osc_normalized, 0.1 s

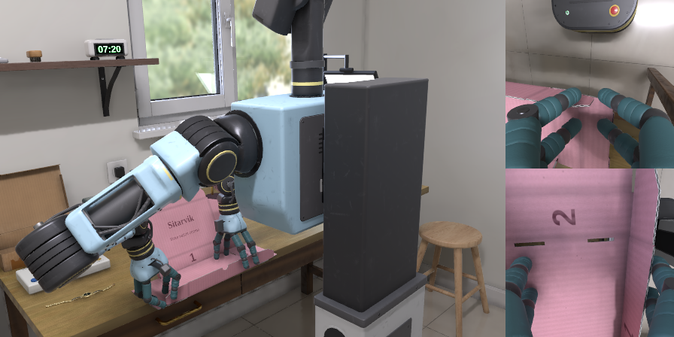R 391 -84 22, -12 0 -99, -99 0 12, 112, tips 19 -66 131, 19 66 131, -19 66 131, -19 -66 131. L 348 182 26, 0 -31 -95, -2 95 -31, 16, tips 18 16 131, 19 -16 131, -19 -16 131, -19 16 131. Base. Camera -535 673 584, 72 -65 -25, -67 -74 -3

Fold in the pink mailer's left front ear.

[0.000, 0.000, 0.000, 0.000, 0.000, 0.000, -1.00, 0.000, 0.000, 0.000, 0.000, 0.000, 0.000, 0.000, 0.000, 0.000, 0.000, 0.000, 0.000, 0.056, -0.032, 0.006, 0.000, 0.000, 0.000, 0.72, 0.000, 0.000, 0.000, 0.000, 0.000, 0.000, 0.000, 0.000, 0.000, 0.000, 0.000, 0.000, 0.000, 0.000, 0.000]
